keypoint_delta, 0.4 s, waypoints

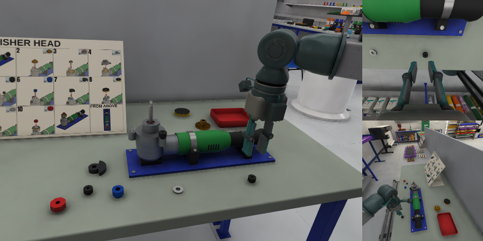R 194 302 502, -1 100 0, 95 0 32, 27. Base. Camera 403, 3 44 90, 100 -7 0

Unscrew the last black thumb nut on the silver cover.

R416441511503500534498500464 B500500500
